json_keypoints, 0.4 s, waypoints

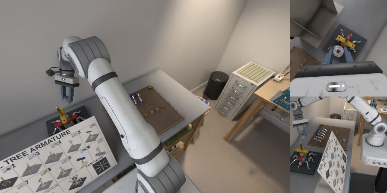R 645 156 237, -30 40 -87, 80 59 -1, 34. Base. Camera -10 105 781, 57 -39 -72, -57 -82 0
{"arm": {"points": [681.4, 108.4, 340.4, 623.3, 140.1, 236.7, 666.8, 172.2, 236.3]}, "base": [0.0, 0.0, 0.000]}

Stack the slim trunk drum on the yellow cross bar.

{"arm": {"points": [695.0, 134.4, 351.1, 642.4, 174.6, 247.9, 686.2, 199.2, 247.4]}, "base": [0.1, 0.0, 0.000]}
